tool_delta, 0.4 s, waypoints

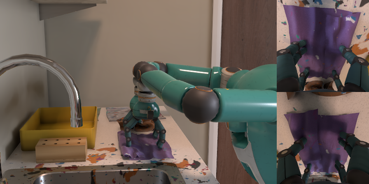R 8 388 1223, -3 100 -1, 99 3 12, 87, tips 0 -53 146, 12 52 147, -12 52 146. L 18 386 1112, -6 100 -1, -99 -6 -11, 88, tips 0 54 146, 12 -52 147, -12 -52 146. Base. Camera 412, 0 18 98, 100 1 0

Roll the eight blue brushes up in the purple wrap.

R500501503506500500501t500500500i500500500m500500500 L500500504493500500501t500500500i500500500m500500500 B500500500
